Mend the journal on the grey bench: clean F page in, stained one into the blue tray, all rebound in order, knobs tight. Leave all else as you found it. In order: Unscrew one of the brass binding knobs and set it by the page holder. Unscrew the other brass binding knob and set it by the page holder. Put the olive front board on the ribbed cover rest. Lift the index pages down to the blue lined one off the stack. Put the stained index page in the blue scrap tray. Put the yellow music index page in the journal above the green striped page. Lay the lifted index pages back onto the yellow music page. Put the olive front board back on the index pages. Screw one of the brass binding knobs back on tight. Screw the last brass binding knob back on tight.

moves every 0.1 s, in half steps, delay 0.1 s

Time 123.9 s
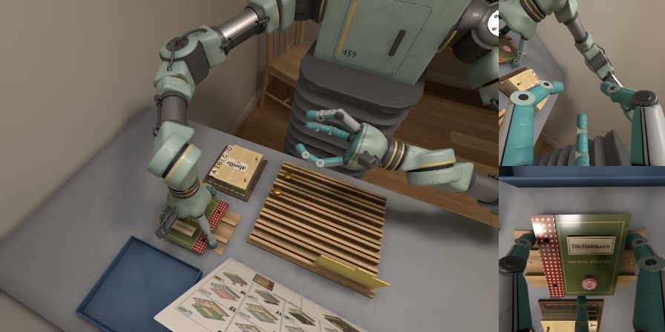C554 R467641310500600500442500581142t500418646i571540647m429540647e462577380 L531592338409502541498400501065t500540647i535480647m465480647e653605307

R501464502i500501500
R500448504t500509500i492496500m507496500
R501434506t500513500i489494500m511494500
R501432515499496498500t500512500i490494500m510494500
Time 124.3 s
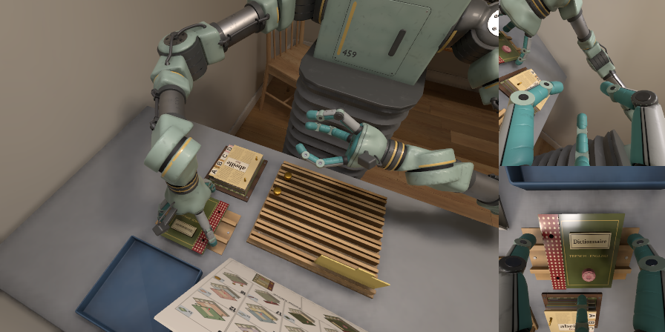C554 R467636310500600500442500581142t500420647i569540647m431540647e461574381 L531592338409502541498400501065t500540647i535480647m465480647e653605307

R502442524495492496500t500509500i490494500m509494500
R501460531493488490500t500506500i490494500m510494500
R502472533491484487500t500505500i490494500m510494500
R502480533491482482500t500505500i490494500m510494500
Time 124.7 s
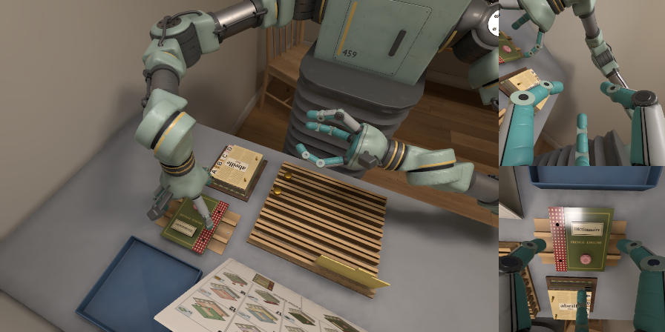C554 R467626312501600498440502580117t500433647i557533647m442533647e458569385 L531592338409502541498400501065t500540647i535480647m465480647e653605307

R502484533491480482500t500507500i490494500m510494500
R501484536491480482500t500508500i490494500m510494500
R502484538489480483500t500508500i490494500m510494500
R501484540488480482500t500509500i491495500m509495500
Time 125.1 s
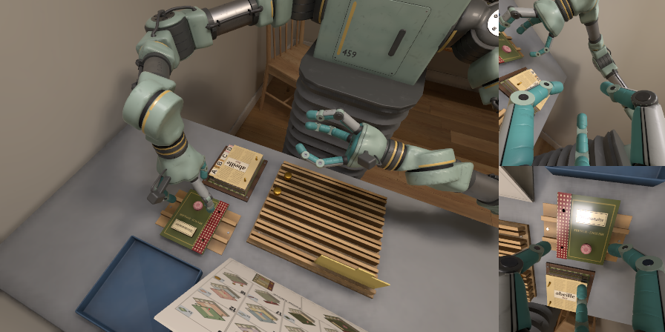C554 R467623318513599492431514571091t500441647i544525647m456525647e453569393 L531592338409502541498400501065t500540647i535480647m465480647e653605307

R501486540488480482500t500509500i496498500m504498500
R500486543489480483500t500509500i497498500m504498500
R501486540489480483500i499500500m501500500
R502486542491480482500t500502500i493496499m507496499
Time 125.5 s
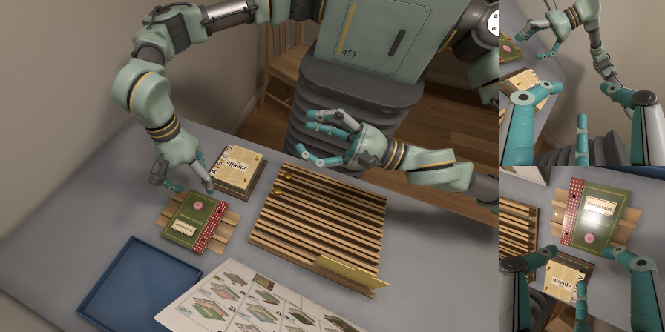C554 R468620325525596487425527560072t500452647i537521647m463521647e449571403 L531592338409502541498400501065t500540647i535480647m465480647e653605307

R503484539490478481500t500503500i499499500m501499500
R502484542489478483500i497499499m503498499
R502486542489480483500t500507499i495497499m505497499
R502486542489480483500t500501500i500501500m500501500
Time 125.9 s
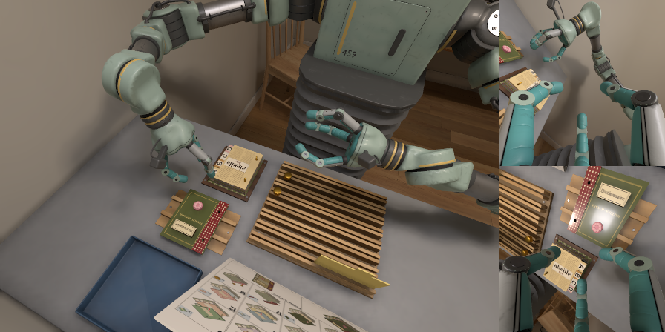C554 R468618332537592485421539548065t500456647i534519646m466519646e446572411 L531592338409502541498400501065t500540647i535480647m465480647e653605307

R503486539490480481500t500502500i503501501m497502501
R502486538490480481500
R504490537491480482500
R503494535489480483500i501501500
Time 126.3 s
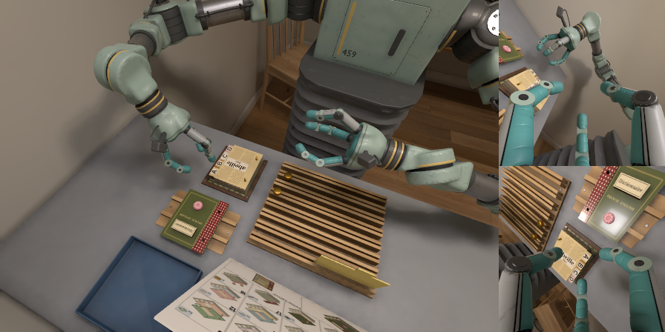C554 R468616339548586484421550535064t500459647i534519647m466520647e445573418 L531592338409502541498400501065t500540647i535480647m465480647e653605307

R505498534489480483500
R505502534489480483500
R505510536492484486500
R506528537494488489500
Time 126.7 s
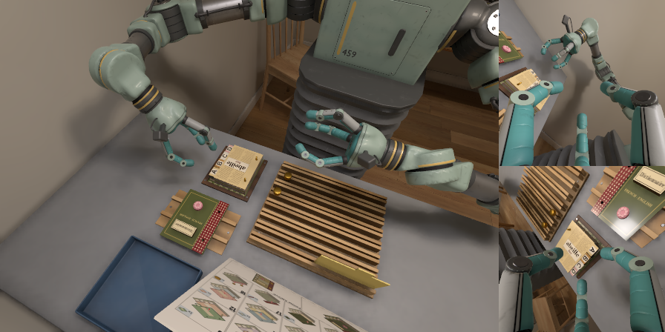C554 R469615345559580485423560522065t500459647i535520647m465520647e444574423 L531592338409502541498400501065t500540647i535480647m465480647e653605307

R508548536
R513566532
R511574526
R510562519
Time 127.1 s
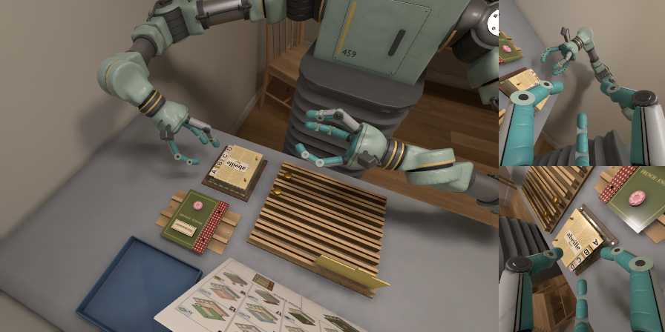C554 R470623351563576487425565516065t500459647i535520647m465520647e445578429 L531592338409502541498400501065t500540647i535480647m465480647e653605307

R506536511
hold
R503498501
hold
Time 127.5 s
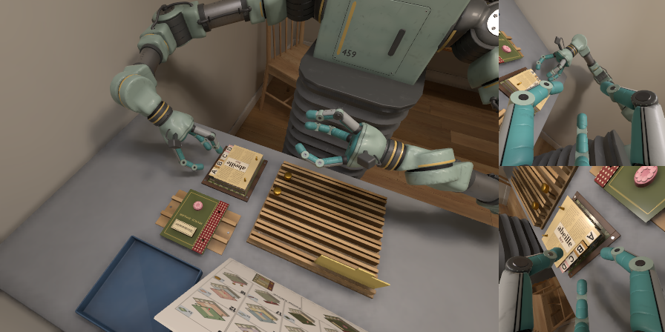C554 R471631353563576487425565516065t500459647i535520647m465520647e445581431 L531592338409502541498400501065t500540647i535480647m465480647e653605307

hold
R513508495
R522520490
R528524489
R525518491
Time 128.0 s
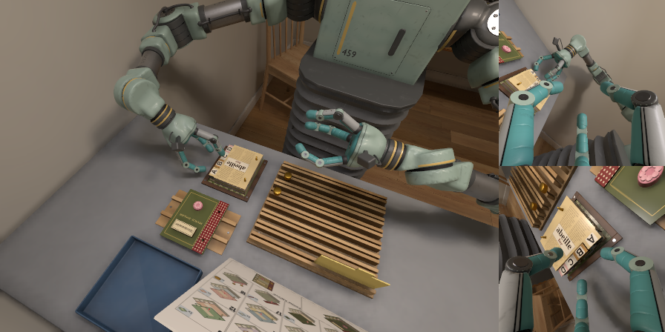C554 R473634352563576487425564516065t500459647i535520647m465520647e445582430 L531592339409502541498400501065t500540647i535480647m465480647e653605307

R520508494
R516504496
R512500496
R510498497499500498500
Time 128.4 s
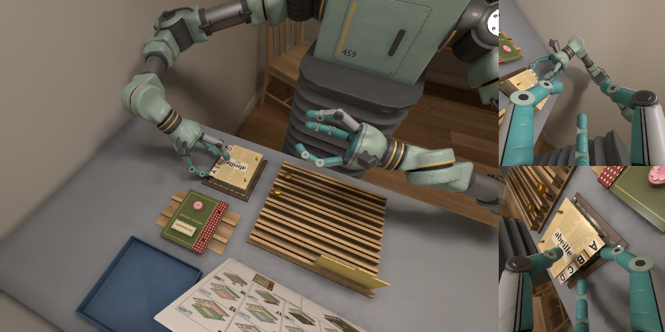C554 R476636351563576487425564516065t500459647i535520647m465520647e446584429 L531592338409502541498400501065t500540647i535480647m465480647e653605307

R508498498498498496500
R504498500498498492500
R503496501496498484500i501499500
R501496502495500473500
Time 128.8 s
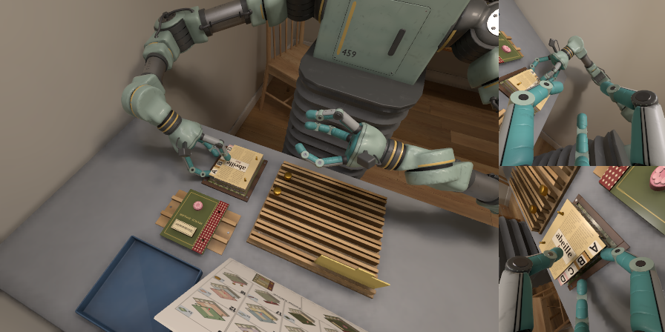C554 R476636351565575486427567515065t500459647i534521646m465520647e446584429 L531592339409502541498400501065t500540647i535480647m465480647e653605307

R498492501493500465500
R498492501491500462500i502498501
R498490501491500462500i502497501
R498490501491500462500
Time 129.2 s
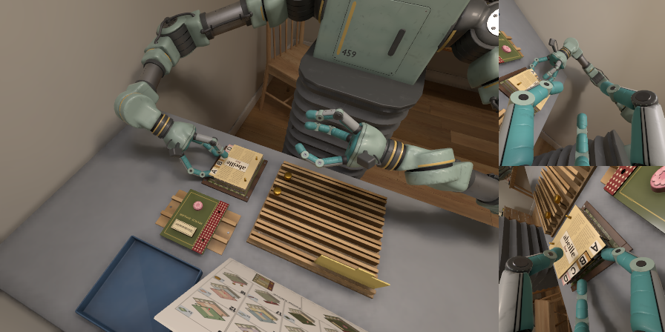C554 R476635351578560483442580512066t500459647i535522647m465520647e447587429 L531592338409502541498400501065t500540647i535480647m465480647e653605307

R500488500489498463500i501496500
R503488501488496465500i501496500
R504488500488498473500i501496500
R506488499489502479500i500497500
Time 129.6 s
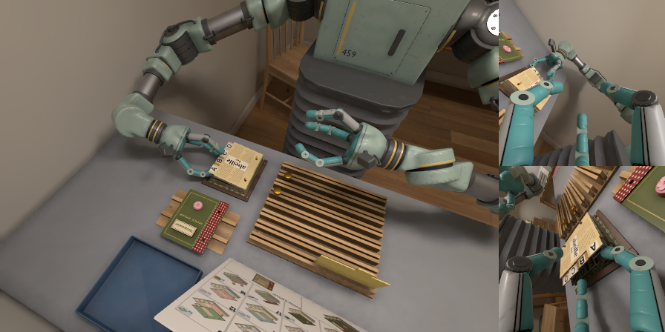C554 R476633351590540481461592507066t500459647i536520647m465520647e449592426 L531592338409502541498400501065t500540647i535480647m465480647e653605307

R511488499492508484500i499498500
R515490499492512486500
R521492498495516491500i499500500
R529496491497520495500
